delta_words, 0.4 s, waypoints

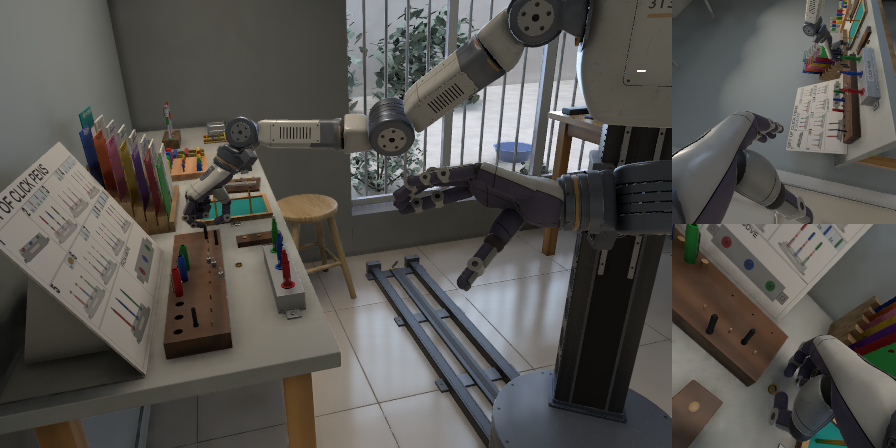R -300 431 1022, 0 100 0, -91 0 -41, 11, tips 17 29 106, 17 65 108, 6 44 74, -10 40 66, -21 39 60. L 105 245 519, -83 52 -19, 47 49 -74, 96, tips 15 12 123, 21 -106 124, 4 -106 125, -13 -107 122, -28 -104 102. Base. Camera 453, -1 39 92, 100 4 0

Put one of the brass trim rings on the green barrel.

R left 1 down 26 near 1 tipaway 0 open 1t500500500i500500500m500500500r500500500l500500500 L right 0 B500500500
